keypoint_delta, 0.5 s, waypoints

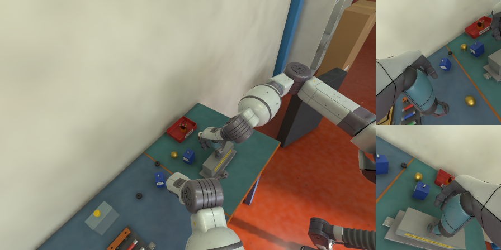R 33 813 564, 0 100 -1, -68 1 74, 45, tips 25 21 154, 34 86 154, 9 86 155. L -85 742 315, 0 100 0, 76 0 -65, 48, tips 21 -11 153, 21 -104 154, 9 -54 92. Base. Camera 923, -7 74 67, 100 10 0

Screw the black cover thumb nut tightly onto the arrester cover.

R512501528491500509509499490t497514498i500500500m500500500 L500500501t501500499i500500500m500500500 B500500500
